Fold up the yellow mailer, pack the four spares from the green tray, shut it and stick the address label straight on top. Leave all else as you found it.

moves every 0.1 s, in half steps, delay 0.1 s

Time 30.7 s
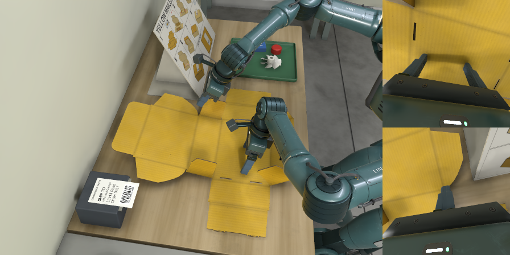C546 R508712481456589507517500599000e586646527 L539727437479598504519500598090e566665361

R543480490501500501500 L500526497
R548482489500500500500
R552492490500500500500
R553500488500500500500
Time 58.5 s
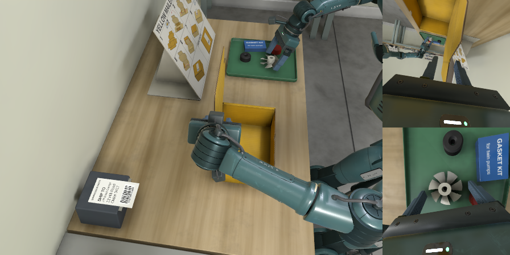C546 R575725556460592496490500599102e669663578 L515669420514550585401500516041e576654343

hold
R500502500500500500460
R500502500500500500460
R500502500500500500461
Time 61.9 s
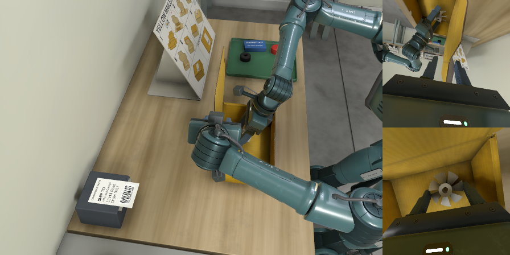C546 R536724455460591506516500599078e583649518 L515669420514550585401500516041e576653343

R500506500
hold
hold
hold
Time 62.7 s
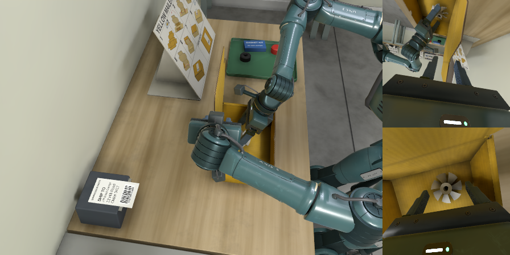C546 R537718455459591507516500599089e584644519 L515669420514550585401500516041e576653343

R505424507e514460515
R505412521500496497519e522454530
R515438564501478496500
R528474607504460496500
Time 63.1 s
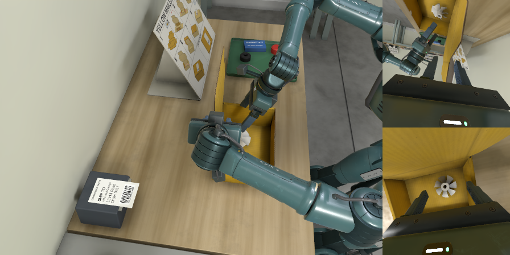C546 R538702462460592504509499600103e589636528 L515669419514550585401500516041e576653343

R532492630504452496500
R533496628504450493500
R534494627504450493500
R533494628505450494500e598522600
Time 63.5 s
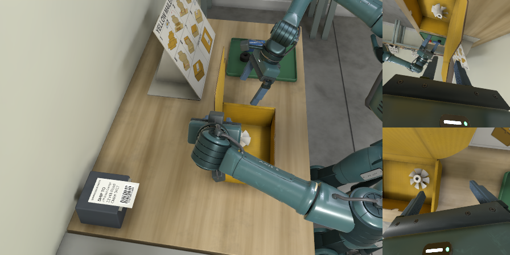C546 R546700490464593493472497596108e607640556 L515669420514550585401500516041e576653343

R532496630505448494500e600524583
R530500629505448494500
R529508630505450494500
R526512627505450494500
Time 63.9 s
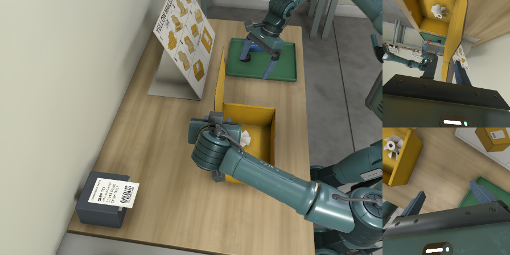C546 R552700518472595484438495579108e628647572 L515669420514550585401500516041e576653343

R523514630505448494500
R523514630505448494500
R523514630505448494500e538512512
R523514628505448494500
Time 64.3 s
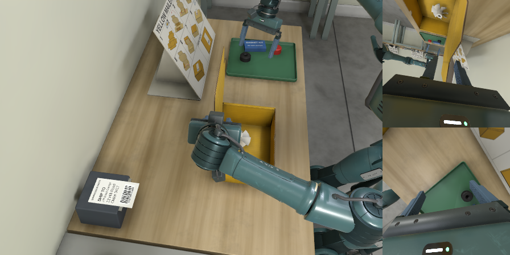C546 R557703547484596478413496550108e640652577 L515669420514550585401500516041e576653343

R523514628507450495500
R523516630507450495500
R523514630505448494500
R523514619505452494500
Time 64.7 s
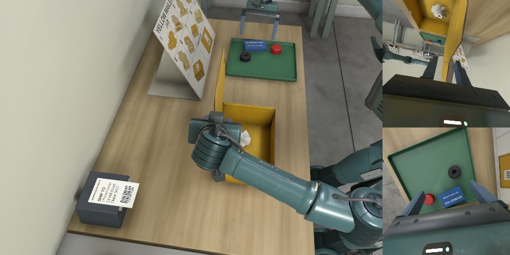C546 R562706575496597477401499513108e640654577 L515669420514550585401500516041e576653343

R513508573505470497500
hold
R499500501
hold
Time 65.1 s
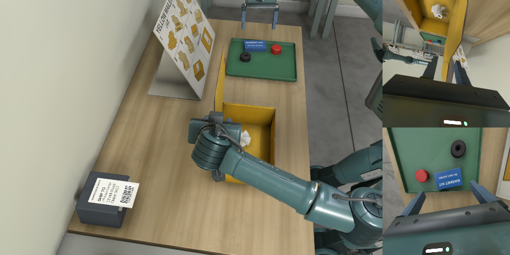C546 R564707584500598479400500500108e637654576 L515669419514550585401500516041e576653343

R497508500
R491544495e491502498
R487584491500498500500
R489588488
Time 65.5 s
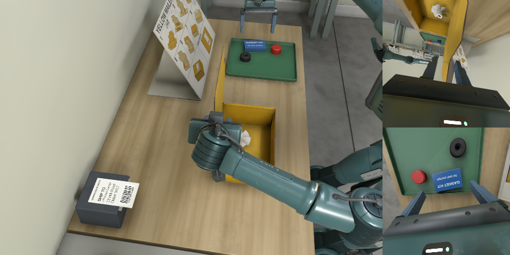C546 R563716584500598479400500500108e635656576 L515669419514550585401500516041e576653343

R497570489
R500538492
hold
hold
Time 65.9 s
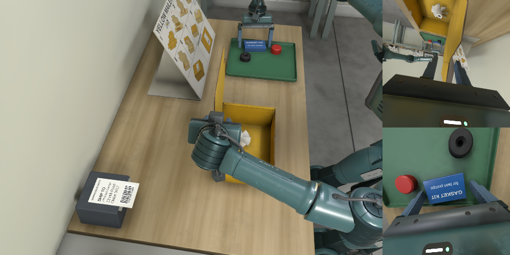C546 R562726582500598479400500499108e634659575 L515669420514550585401500516041e576653343

R500500500500500500460
R500500500500500500460
R500500500500500500463
hold
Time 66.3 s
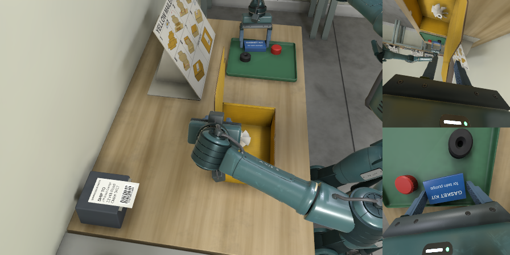C546 R562726582500598479400500499085e634659575 L515669420514550585401500516041e576653343

hold
hold
hold
hold
R500456506
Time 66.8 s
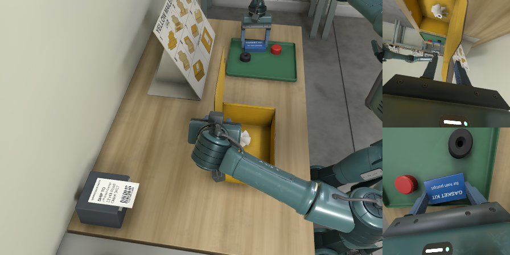C546 R562726582500598479400500499082e634659575 L515669420514550585401500516041e576653343

R500418500500504500500
R496426453500520500500
R490458403500536500500
R484472379500544500500
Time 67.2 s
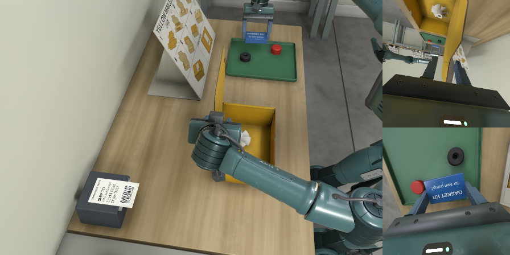C546 R561712572497598480401500514082e638655576 L515669420514550585401500516041e576653343

R486474378500546500500e499484499
R487474376499546499500e493482496
R487474373497546500500e483480493
R486474375500546500500
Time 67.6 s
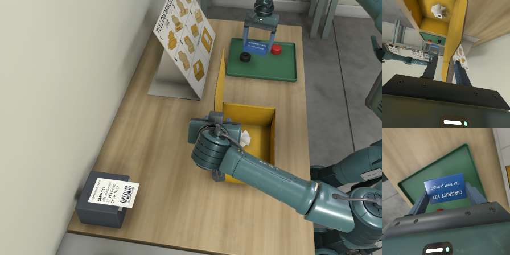C546 R558706545490598482412500547082e636651576 L515669420514550585401500516041e576653343

R486474378500546500500
R486474378499548501500
R487476379499548501500
R487480376499546499500e429462456
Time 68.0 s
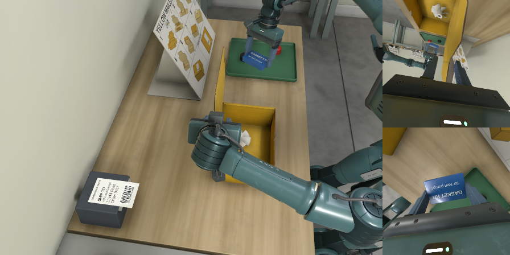C546 R556701518484598487433499575082e625646570 L515669420514551585401500516041e576653343

R486486375499546499500e421456441
R486494375500546500500
R487500376499548501500
R487502376499548501500
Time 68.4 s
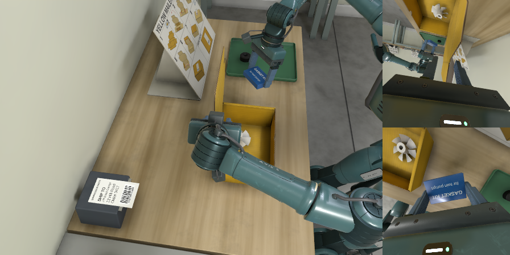C546 R553699490481598493463500593082e607637555 L515669420514550585401500516041e576653343

R487504376500546500500
R487502373500546500500e434472388
R486500375499546501500e443476377
R487500376499544501500
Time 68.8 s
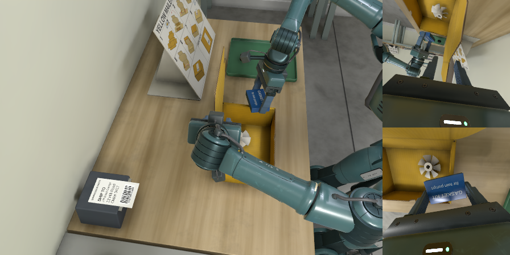C546 R550700463480598500497500600082e592632531 L515669420514551585401500516041e576653343

R487502376499540501500
R487504373499524501500
R489510383
R491540425
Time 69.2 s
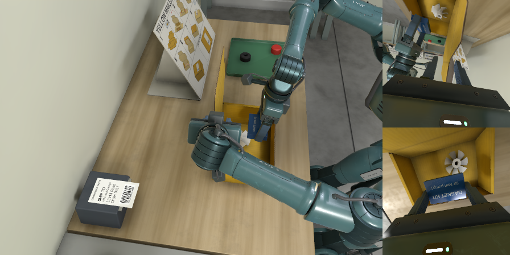C546 R547701436480598504516500599082e585634503 L515669419514550585401500516041e576653343

R494576471
R496598496
R499598501
R501574501
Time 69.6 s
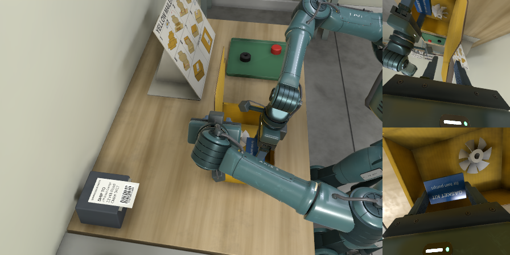C546 R547720432480598503516500599082e583644498 L515669420514551585401500516041e576653343

R501548501500500500511
R500520500
R499506501
hold
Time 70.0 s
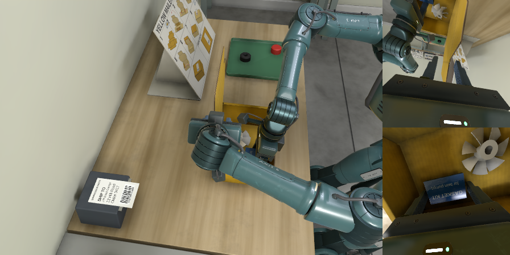C546 R547727432480598503516500599093e582647497 L515669420514550585401500516041e576653343

hold
R500500500
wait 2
R503476500
R503454500
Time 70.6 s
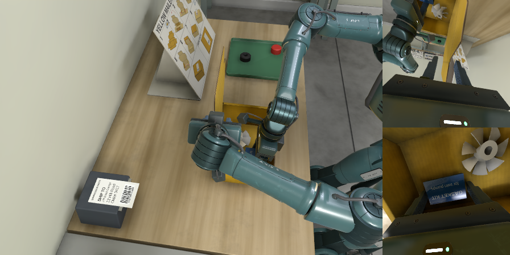C546 R547725432480598503516500599093e582646498 L515669420514550585401500516041e576653343

R503444500
R504442501
R503424505
R505412521500500500470
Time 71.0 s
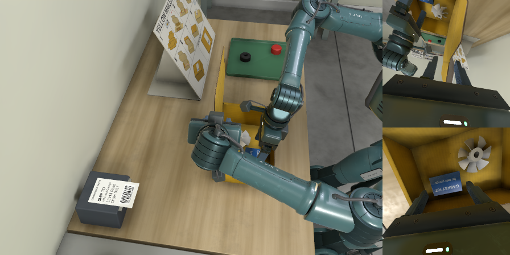C546 R547711433480598503516500599093e584639500 L515669420514550585401500516041e576653343

R519438565500498503500e520450568
R532474609502494504500e526458609
R539492628500492506500e536472628
R542496628499494504500e546482629
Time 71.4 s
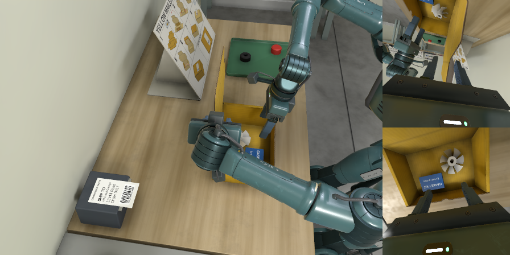C546 R553702453476597502512501599063e590630521 L515669420514550585401500516041e576653343

R542496628500494503500
R542496631502492504500
R542496631502492504500
R543496629502494504500
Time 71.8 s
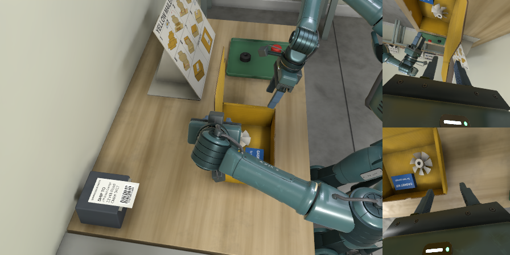C546 R562700481472596501507501600063e605630549 L515669420514550585401500516041e576653343

R542496628502494504500e608526610
R542498631502494504500e624536602
R542504631502494504500e633554591
R543512629502492504500e640568574
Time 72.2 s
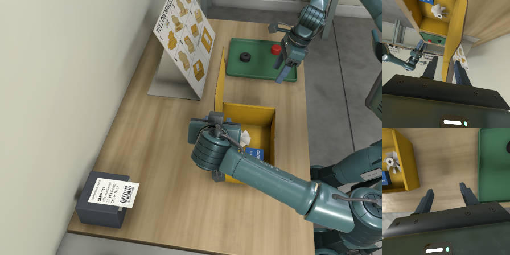C546 R571699509468595500502501600063e631638571 L515669420514550585401500516041e576653343

R543516629502492504500e644582555
R542520628502494504500e642590536
R540522629502494504500
R542522631500494503500
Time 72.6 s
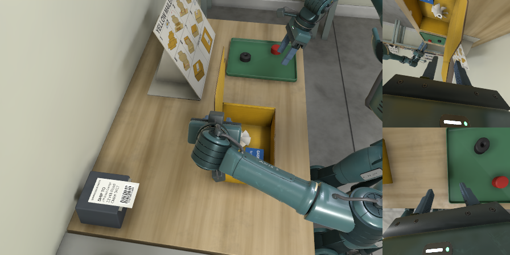C546 R580703537464593498497501600063e663657579 L515669420514550585401500516041e576653343

R543520629500492503500
R542520628502492504500e595572475
R540522629502494504500e573562472
R537520621500494506500e554548473
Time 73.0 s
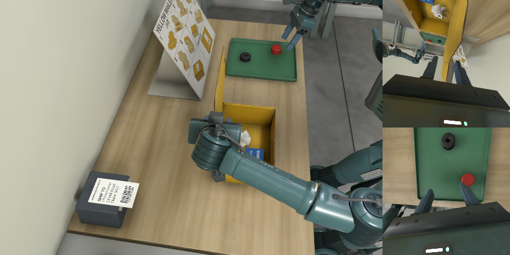C546 R589707564461592496491501600063e684673574 L515669420514550585401500516041e576653343

R524512575
R509506526
R502502504
hold
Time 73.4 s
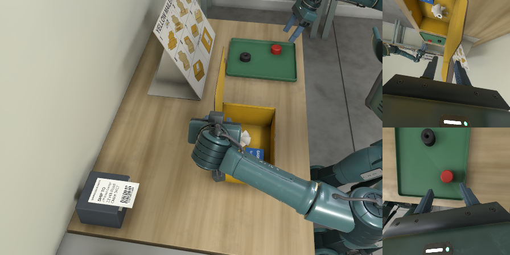C546 R592708574460591495489501599063e687677572 L515669420514550585401500516041e576653343

R499504501
R487520502
R478538504
R472546504
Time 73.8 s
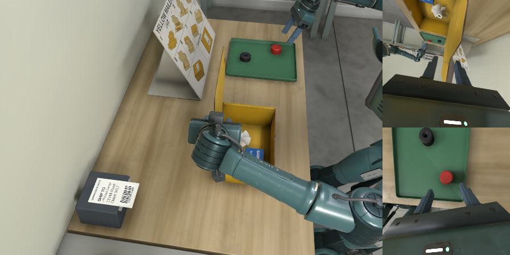C546 R590713574460591495489501599063e686675573 L515669420514550585401500516041e576653343

R472548504
R473554500
R474554499e477474511
R484534500501500501500e485478508
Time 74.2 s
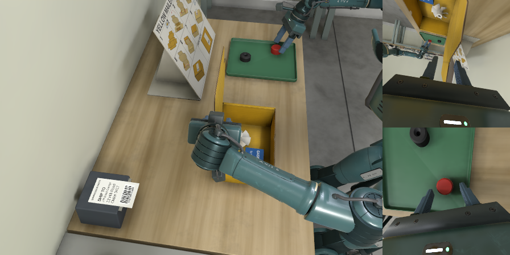C546 R583724575460591495489501599063e681670575 L515669420514550585401500516041e576653343

R496512499
hold
R501502499499500499460
R501502501499500499460
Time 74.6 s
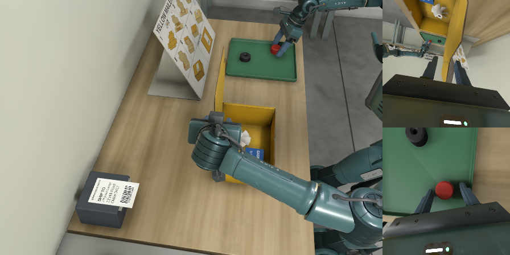C546 R583725575459591496489500599064e680669576 L515669420514550585401500516041e576653343

R501502501500500500460
hold
hold
hold
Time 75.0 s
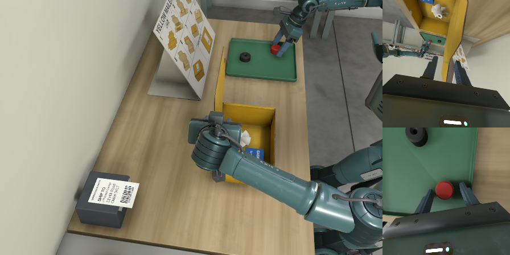C546 R583725575459591496489500599062e680669576 L515669420514550585401500516041e576653343

hold
R501502499500500500468
hold
hold
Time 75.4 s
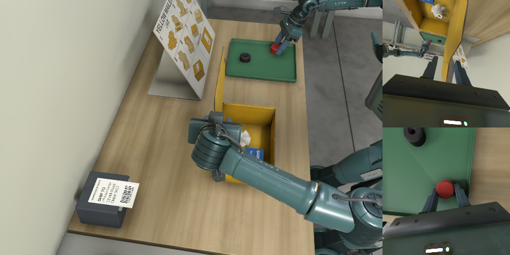C546 R583725575459591496489500599039e681669575 L515669420514550585401500516041e576653343

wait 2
R508460500
R514420494
R493426454499504499500
R468456410499506499500
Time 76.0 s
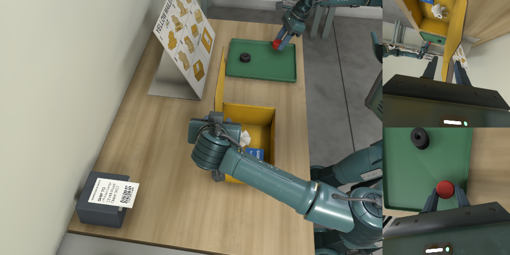C546 R584715573459591496490500600039e681669575 L515669420514550585401500516041e576653343

R455470388501506499500
R455472385500506500500
R455472385500508500500
R455474388499508501500e401444503
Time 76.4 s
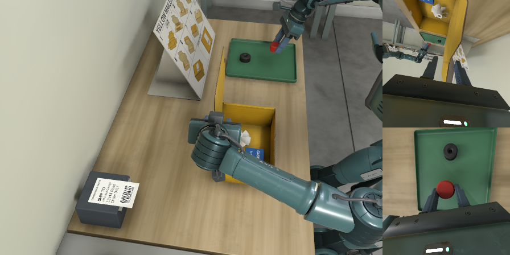C546 R575708549460592498495500600039e664660579 L515669420514550585401500516041e576653343

R454472387499506501500e389432492
R455470388500506500500
R456474386500508500500
R455476385499508501500
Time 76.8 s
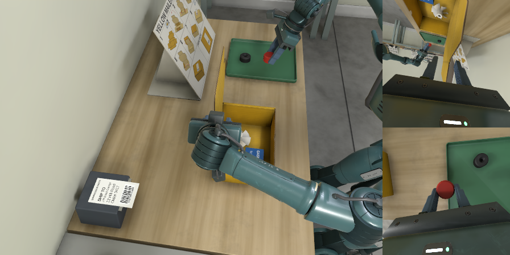C546 R565702524460592501500499600039e638645575 L515669420514551585401500516041e576653343

R454482387499508501500e383444436
R455490385499506501500e386450423
R455496385499506501500e393462413
R455500385500506500500
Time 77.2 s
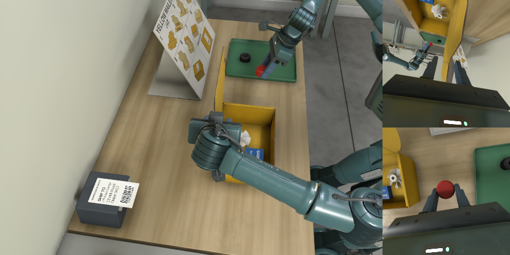C546 R555699499460592503506500600039e613634559 L515669420514551585401500516041e576653343

R455502385500506500500
R453502381499506501500
R453502384499508501500e431496388
R454502387499508501500e442498384
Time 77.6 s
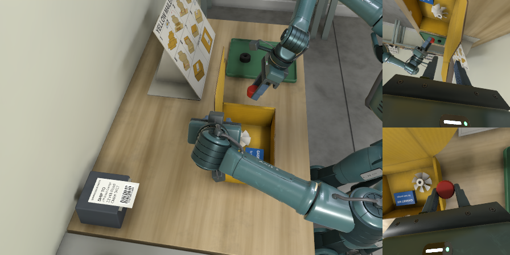C546 R546700473460592505511500599039e594632535 L515669420514551585401500516041e576653343

R453502384499506501500
R453500384500504503500
R452502385
R455508394
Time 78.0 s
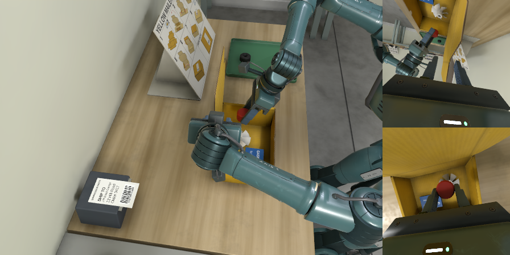C546 R536701447460592507516500599039e585635509 L515669420514551585401500516041e576653343

R472536432499500501500
R487568472
R494592498
R497598503
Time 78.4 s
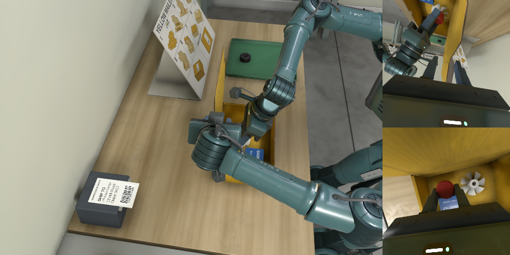C546 R531711435460591506516500599039e582645498 L515669420514551585401500516041e576653343

R499574501
R500546503500500500511
R500522503
hold
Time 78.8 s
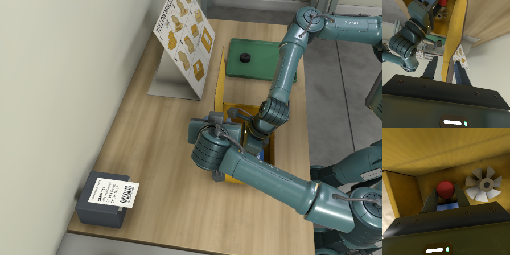C546 R531725435460591506516500599045e581651497 L515669420514550585401500516041e576653343

R500500500
hold
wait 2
R500476500
R503454500
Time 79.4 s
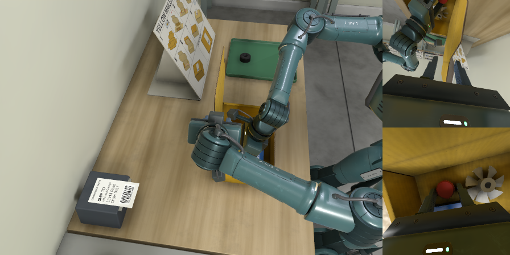C546 R531725435460591506516500599050e581650497 L515669420514550585401500516041e576653343

R503444500
R503442500
R505424507e510452509
R507412522501500499511
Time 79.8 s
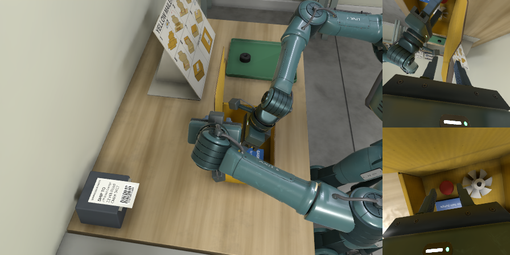C546 R532712435460591506516500599050e583642499 L515669420514550585401500516041e576653343

R515438564500496497500
R526476606500494494500
R530494626500494494500
R533498626501492493500
